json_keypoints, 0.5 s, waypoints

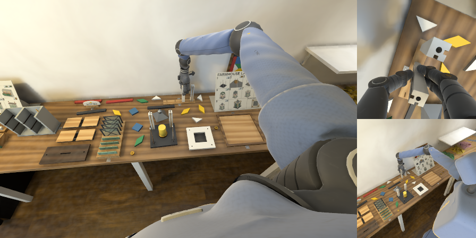R 958 -451 113, 0 0 -100, -100 2 0, 13, tips 0 -20 177, 15 9 178, -15 22 178. Base. Camera 130 -39 889, 58 -26 -77, -40 -91 0
{"arm": {"points": [958.4, -450.5, 233.5, 974.8, -451.3, 113.5, 941.9, -450.6, 113.5], "thumb": [0.0, -19.6, 176.7], "index": [15.2, 9.3, 178.5], "middle": [-15.2, 22.3, 177.9]}, "base": [0.0, 0.0, 0.000]}

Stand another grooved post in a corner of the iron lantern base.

{"arm": {"points": [958.4, -450.8, 249.1, 968.2, -451.6, 129.1, 948.2, -451.1, 129.1], "thumb": [0.0, -5.3, 171.2], "index": [15.2, 1.8, 174.5], "middle": [-15.2, 10.0, 173.8]}}
